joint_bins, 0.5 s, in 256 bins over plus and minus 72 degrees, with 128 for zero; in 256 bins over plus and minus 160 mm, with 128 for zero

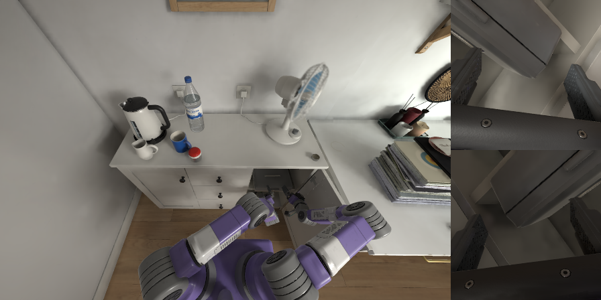R joints 61 64 8 105 -48 -47 12, 453 -416 516, 85 0 -53, 28 85 45, 94. L joints -53 101 -3 75 67 -56 6, 451 -227 516, 85 0 -53, -28 85 -45, 94. Torso joints 27. Camera 45 1 1460, 62 1 -78, 1 -100 0

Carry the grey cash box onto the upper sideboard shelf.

129 133 127 125 126 126 127 255 128 133 129 124 128 127 129 255 128
